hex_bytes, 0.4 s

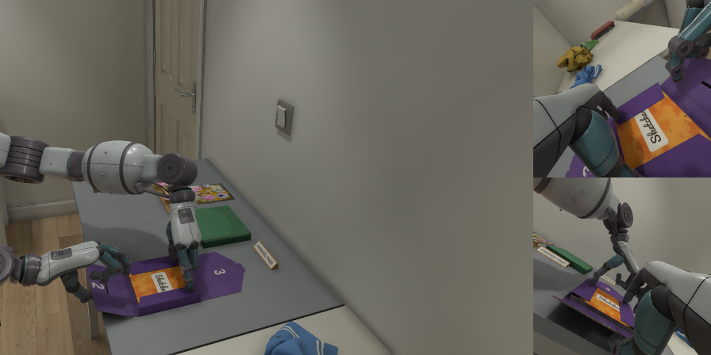R -296 661 829, 52 81 27, 72 -59 36, 40, tips 22 16 145, 22 100 146, 8 54 93. L -149 678 923, 1 100 -1, -45 1 89, 75, tips 26 9 151, 22 -119 155, 8 -54 93. Base. Camera 713, 4 40 91, 100 -9 0

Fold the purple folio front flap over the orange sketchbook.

79DA7377C6EA7FE800A978008008008008008008008008008008008008008008005EE8008008007FD818804800800800800800800
